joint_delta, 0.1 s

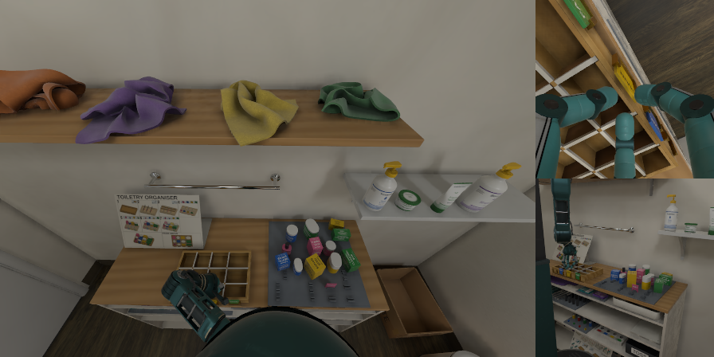R joints -62 9 83 -33 -106 -71, 276 271 86, -6 6 -100, -61 79 9, 21, tips 0 -17 151, 17 10 153, -17 10 153. Torso joints 823. Base. Head 8 44. Camera 111 12 942, 71 10 -69, 14 -99 0

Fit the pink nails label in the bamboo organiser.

R500501497501501501502t500498501i500500500m500500500
